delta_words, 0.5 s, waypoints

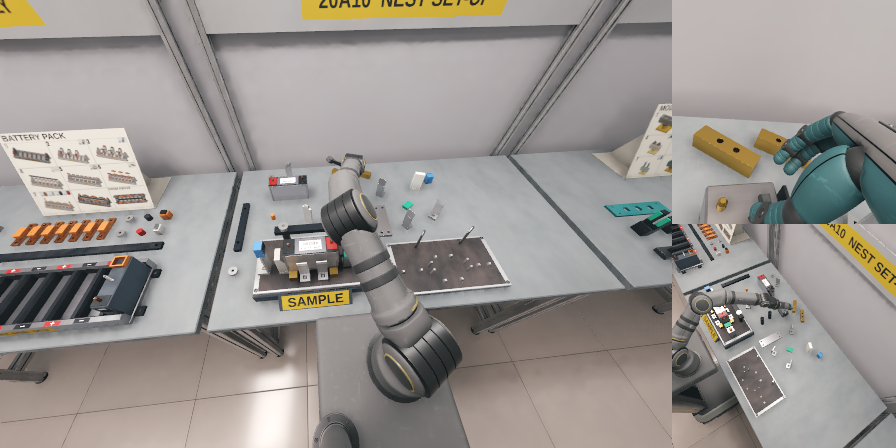R 48 594 701, -29 92 28, 57 -7 82, 37, tips 13 14 104, 18 65 105, 3 64 105. Base. Head -6 53. Camera 690, 0 80 61, 100 0 0

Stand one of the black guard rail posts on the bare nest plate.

R left 20 down 3 near 97 tipnear 17 cw 5 tipright 16 open 1t500500500i500499500m500500500 B500500500
